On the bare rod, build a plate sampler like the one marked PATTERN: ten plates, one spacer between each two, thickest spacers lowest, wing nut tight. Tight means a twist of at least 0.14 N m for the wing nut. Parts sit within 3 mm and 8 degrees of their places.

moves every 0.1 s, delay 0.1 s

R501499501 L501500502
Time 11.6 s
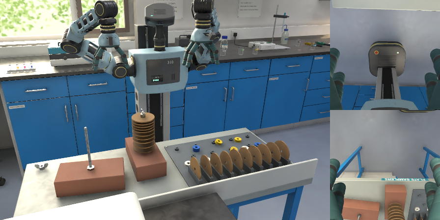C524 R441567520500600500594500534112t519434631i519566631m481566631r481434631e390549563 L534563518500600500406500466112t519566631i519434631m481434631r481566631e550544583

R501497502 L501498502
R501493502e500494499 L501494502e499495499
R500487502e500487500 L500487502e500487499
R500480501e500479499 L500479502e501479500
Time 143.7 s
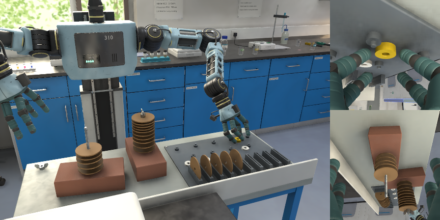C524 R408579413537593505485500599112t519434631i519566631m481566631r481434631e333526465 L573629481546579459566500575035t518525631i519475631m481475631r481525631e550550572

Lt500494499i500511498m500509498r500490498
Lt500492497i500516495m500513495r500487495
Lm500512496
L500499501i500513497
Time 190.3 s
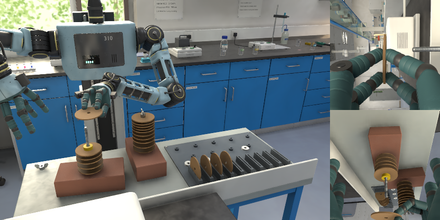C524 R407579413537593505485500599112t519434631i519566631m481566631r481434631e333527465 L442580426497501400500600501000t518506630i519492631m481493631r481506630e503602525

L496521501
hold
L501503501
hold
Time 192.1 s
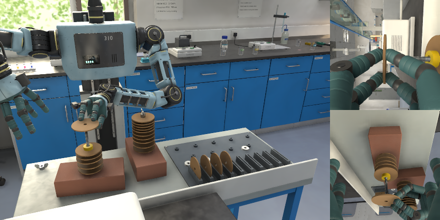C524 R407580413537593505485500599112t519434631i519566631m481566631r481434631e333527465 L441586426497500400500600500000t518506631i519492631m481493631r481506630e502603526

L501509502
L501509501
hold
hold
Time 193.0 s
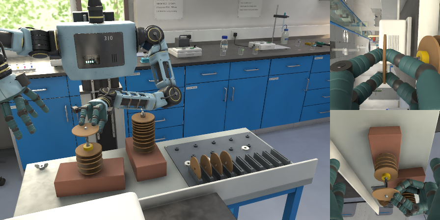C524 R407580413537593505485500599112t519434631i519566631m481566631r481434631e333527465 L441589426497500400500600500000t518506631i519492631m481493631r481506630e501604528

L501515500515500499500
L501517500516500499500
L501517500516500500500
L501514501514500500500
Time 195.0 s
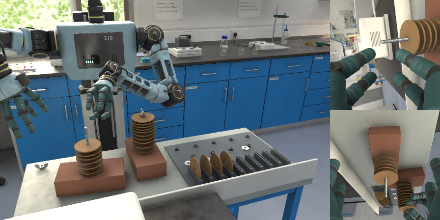C524 R407579413538593505485500599112t519434631i519566631m481566631r481434631e333527465 L447581438496532405508595531028t518522631i519478631m481478631r481521631e505602526

L568462509512512474500
L570469510513512473500
L571477509514512473500
L571490509514512473500
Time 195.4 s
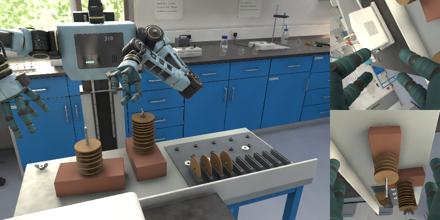C524 R408579413537593505485500599112t519434631i519566631m481566631r481434631e333527465 L470570441495547412541582541035t518525631i519474631m481475631r481525631e523589523

L572503508514513473500
L571518508513512473500
L568530508513512474500
L563540507512511476500
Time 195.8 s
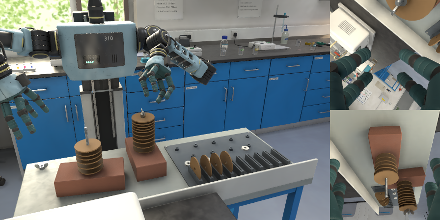C524 R407579413538593505485500599112t519434631i519566631m481566631r481434631e333527465 L495573444500562422570556544035t518525631i519474631m481475631r481525631e539577534

L559546507512510478500
L555551507511509479500
L552553507510508480500
L549556507509508480500
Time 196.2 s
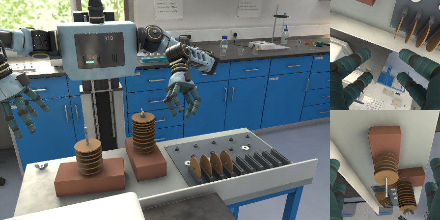C524 R408579413537593505485500599112t519434631i519566631m481566631r481434631e333527465 L516589447508572431587529540035t518525631i519474631m481475631r481525631e546571549

L547558506509508481500
L541559503508507484500
L533557500506505488500
L521549496504503492500
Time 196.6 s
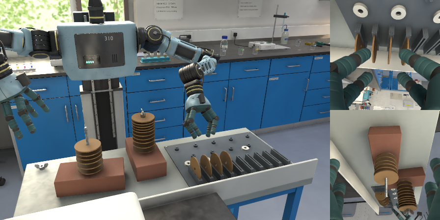C524 R408579413537593505485500599112t519434631i519566631m481566631r481434631e333527465 L533613448518576438594504533035t518525631i519474631m481475631r481525631e547571556

L510539494
L502524495
hold
hold
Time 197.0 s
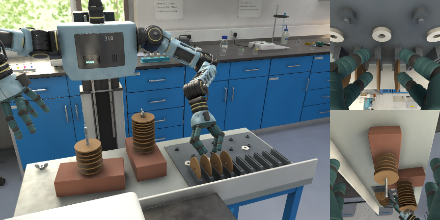C524 R408579413537593505485500599112t519434631i519566631m481566631r481434631e333527465 L536623447520577439595500531035t518525631i519474631m481475631r481525631e545574554

hold
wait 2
L499499500
L498499500
hold
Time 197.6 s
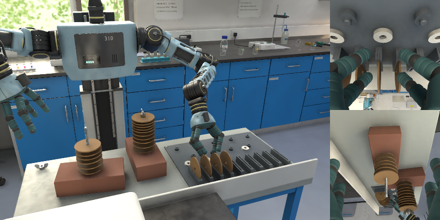C524 R408579413537593505485500599112t519434631i519566631m481566631r481434631e333527465 L536623447521577439595500532035t518525631i519474631m481475631r481525631e545575554

hold
hold
L499505501
L499511502
L498516502
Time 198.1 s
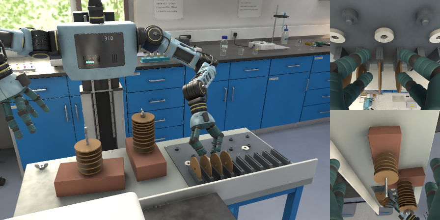C524 R408579413537593505485500599112t519434631i519566631m481566631r481434631e333527465 L536623446521577439595500532035t518525631i519474631m481475631r481525631e545575554

L498515502
L499511502
hold
hold
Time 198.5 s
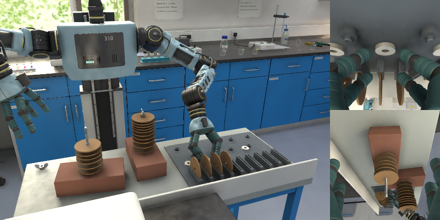C524 R408579413537593505485500599112t519434631i519566631m481566631r481434631e333527465 L535629447520577439595500532035t518525631i519474631m481475631r481525631e544577554

hold
Lt500494500i500506500m500506500r500495500
Lt500488500i500512500m500512500r500488500
Lt500488500m500512500
Lt500495500i500512500m500507500r500490500
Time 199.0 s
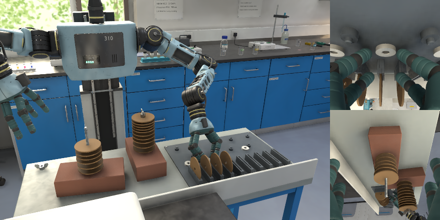C524 R407579413537593505485500599112t519434631i519566631m481566631r481434631e333527465 L535629447520577439595500532026t518520631i519477631m481479631r481521631e544577554

Lt500501500i500500499m500505500r500495500
Lt500494498i500509497m500506498r500494498
L501501500t500492497i500511496m500508497r500494497
hold
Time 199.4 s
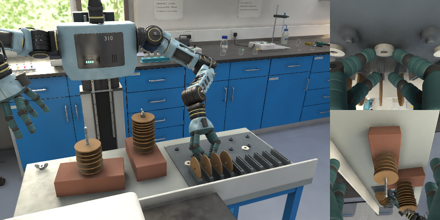C524 R407579413537593505485500599112t519434631i519566631m481566631r481434631e333527465 L535629447520577439595500532020t518516631i519481632m481488631r481512631e544577554

L500499501
L500499501
L500496501t501496499i500507498m500502499r500498499
L500484503t501495498i500508497m500503498r500497498
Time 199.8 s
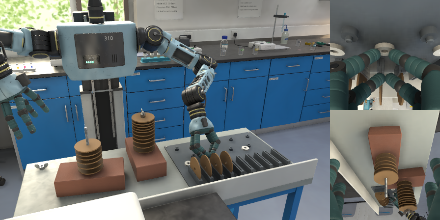C524 R407579413537593505485500599112t519434631i519566631m481566631r481434631e333527465 L535628447520577439595500532010t518512630i519486630m481493629r481508628e544577554

L498469505t500494498i500509496m500504498r500495498
L492451506500502500500t500493498i500511496m500505498r500495498
L483439505500504500500t500492497i500512495m500506497r500494497
L470435498501508500500t500491497i500513495m500507497r500493497
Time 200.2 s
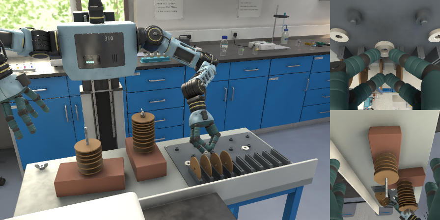C524 R408579413537593505485500599112t519434631i519566631m481566631r481434631e333527465 L534620448520577439595500531009t519512630i519487630m481494628r481507628e545573555

L460437491502511500500t500491496i500514494m500508496r500492496
L453440486502514500500t500490496i500516493m500509496r500491496
L449443484502515500500t500489495i500517492m500511495r500490495
L445446483501516500500i500518492m500512494r500489495
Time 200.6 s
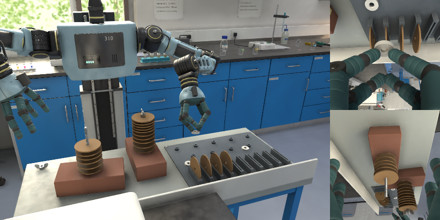C524 R408579413537593505485500599112t519434631i519566631m481566631r481434631e333527465 L522598445513577438598499520009t519512630i519486630m481494628r481506628e546571548

L442450482501517500500t500488495i500519491r500488494
L438458480501518500500t500487494i500521490m500513493r500486493
L434467479502519500500t500490496i500516493m500509496r500491496
L430479477502520500500t500493497i500512495m500505498r500495498
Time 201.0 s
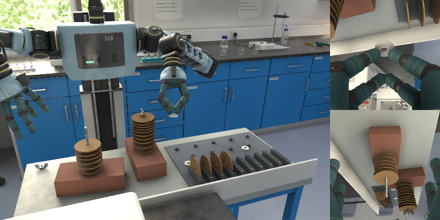C524 R408579413537593505485500599112t519434631i519566631m481566631r481434631e333527465 L499579437499579439600499498009t519512630i519486630m481495628r481506628e538569524

L429487477502521500500
L428491477501521500500t500491496i500514494m500508496r500492496
L428492477501521500500t500489495i500517492m500511494r500489494
L427490477501521500500t500487494i500520490m500513492r500487493
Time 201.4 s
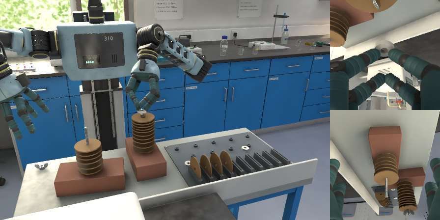C524 R407580413537593505485500599112t519434631i519566631m481566631r481434631e333527465 L477574429487581443597499476009t519512630i519486630m481494628r481506628e529567511

L428491477501521500500t500486493i500522489m500515491r500485492
L433496479501519501500t500484492i500525487m500518490r500482490
L442504482500516501500t500483491i500527485m500519488r500481488
L459515487500510501500
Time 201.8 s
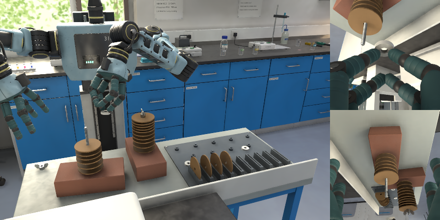C524 R407580413537593505485500599112t519434631i519566631m481566631r481434631e333527465 L449572420472583451587500450009t519511630i519486630m481495628r481506628e509561496

L475521493
L489518497
hold
Lt500488494i500520490m500513493r500488493
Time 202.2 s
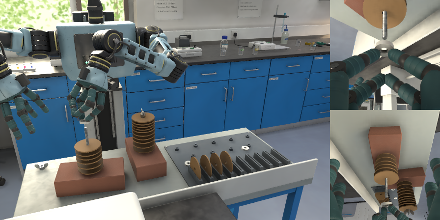C524 R407580413537593505485500599112t519434631i519566631m481566631r481434631e333527465 L440577417469583453583500445009t519511630i519486630m481495628r481505627e504563494

Lt500493497i500512495m500505498r500496498
hold
Lr500494498
Lt500492497i500513495m500506497
L502499502
L503500503
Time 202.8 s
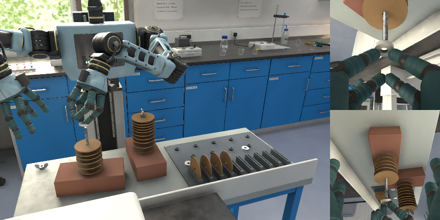C524 R407580413537593505485500599112t519434631i519566631m481566631r481434631e333527465 L440578416468582453583500445009t519511630i519486630m481494628r481507628e504563495

hold
hold
L501499501
L501499501t500493497i500512495m500505497r500495497
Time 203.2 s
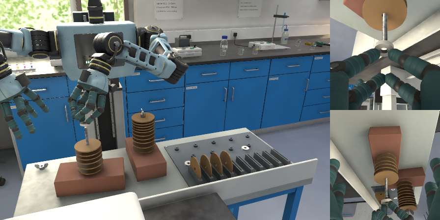C524 R407580413537593505485500599112t519434631i519566631m481566631r481434631e333527465 L440578417468582453583500445009t519511630i519486631m481494628r481507628e505564495

hold
L501500501500500499500
L500500501502500497500
L499500500504500496500
L499501500506500495500i500513494m500506497r500494497
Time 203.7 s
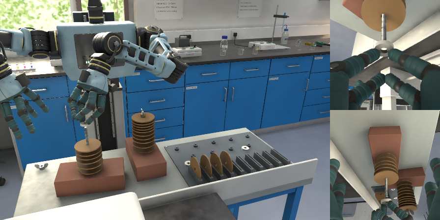C524 R407579413537593505485500599112t519434631i519566631m481566631r481434631e333527465 L440579416471584454583499445009t519511630i519486630m481494628r481507628e503562494

L499502500506500494500
L499501500505500494500
L500501500504500495500
L500503501
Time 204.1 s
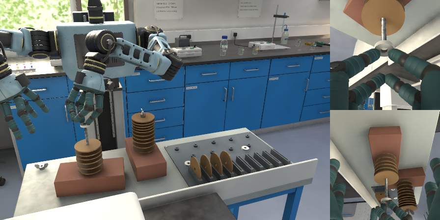C524 R407580413537593505485500599112t519434631i519566631m481566631r481434631e333527465 L440579416476588460583498445009t519512630i519486630m481494628r481506628e500559492

L501505501t500492497i500513494m500507497r500493497
L501506501
L501506501
L501507502
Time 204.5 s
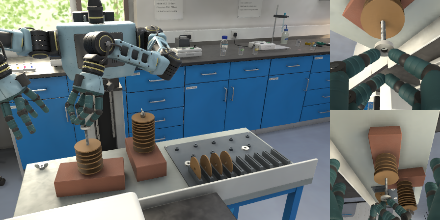C524 R407579413537593505485500599112t519434631i519566631m481566631r481434631e333527465 L440581416477589461583497445009t519512630i519486630m481494628r481506628e499559492

L501511502t500491496i500515494m500508496r500492496
L501519501t500492497i500513495m500507497r500493497
L501527501
L501531502
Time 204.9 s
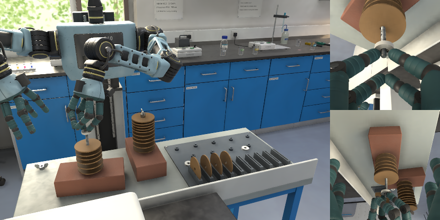C524 R407579413537593505485500599112t519434631i519566631m481566631r481434631e333527465 L440586416477589461583497445009t519512630i519486630m481494628r481506628e499561493

L501526502m500506497r500494497
L500515502
L500506502
hold
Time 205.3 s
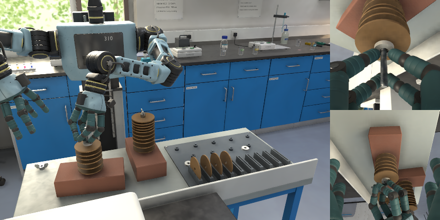C524 R407580413537593505485500599112t519434631i519566631m481566631r481434631e333527465 L440595416477589461583497445009t519511630i519486630m481494628r481506628e500566494

hold
L501499501
Lt500494497i500511495m500504498r500496498
Lt500502499i500502498m500495501r500505501
Lt500511501i500492500m500484503r500515503
Lt500514501i500488501m500481503r500519503
Li500487501m500484502
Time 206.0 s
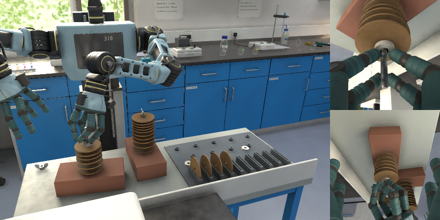C524 R407580413537593505485500599112t519434631i519566631m481566631r481434631e333527465 L440595416477589461583497445018t519517630i519484630m481486630r481514630e500566494

Li500492501
hold
Li500499500
L501498503
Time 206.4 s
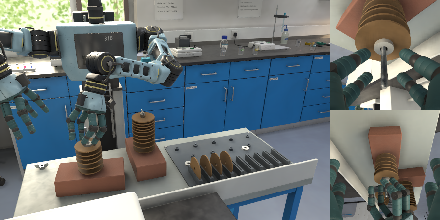C524 R407580413537593505485500599112t519434631i519566631m481566631r481434631e333527465 L440595416477589461583497445036t519526631i519474631m481474631r481526631e500566494

L503496506
L507492511
L511486517
L518477524500499500500
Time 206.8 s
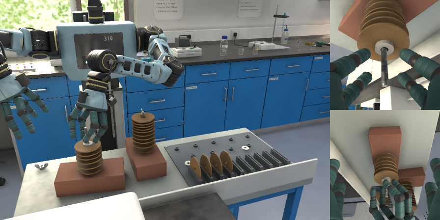C524 R407580413538593505485500599112t519434631i519566631m481566631r481434631e333527465 L441593418477589461583497445036t519526631i519474631m481474631r481526631e501566495

L527466530500497501500
L540462531500494501500
L555467524500489501500e541492518
L567475517499484500500
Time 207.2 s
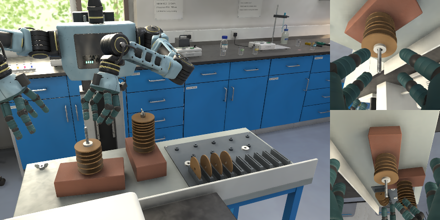C524 R407579413538593505485500599112t519434631i519566631m481566631r481434631e333527465 L451582428478589459586497449036t519526631i519474631m481474631r481526631e511566498

L574481513499481500500
L576485512499480500500
L576487512499479501500
L577492513499479501500
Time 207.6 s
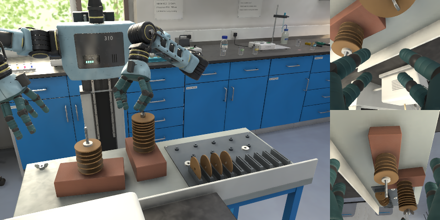C524 R407580413538593505485500599112t519434631i519566631m481566631r481434631e333527465 L476575432487588453595497469036t519526631i519474631m481474631r481526631e526564507

L577497513499479501500
L576506512498480500500
L574516511498480500500
L571527511498481500500
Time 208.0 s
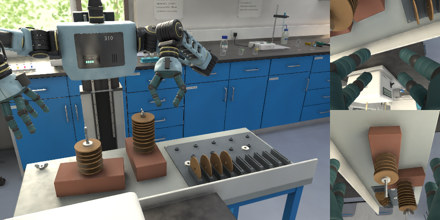C524 R407579413538593505485500599112t519434631i519566631m481566631r481434631e333527465 L503575437498586450600498493036t519526631i519474631m481474631r481526631e537564520

L568535511499481500500
L564541511499482500500
L561545510499483500500
L556549508498485500500
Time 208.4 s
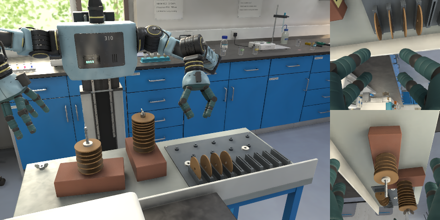C524 R408579413537593505485500599112t519434631i519566631m481566631r481434631e333527465 L527588440509586449599499516036t519526631i519474631m481474631r481526631e544566535

L550551505498487500500
L539550501499490500500
L524544496
L511533494
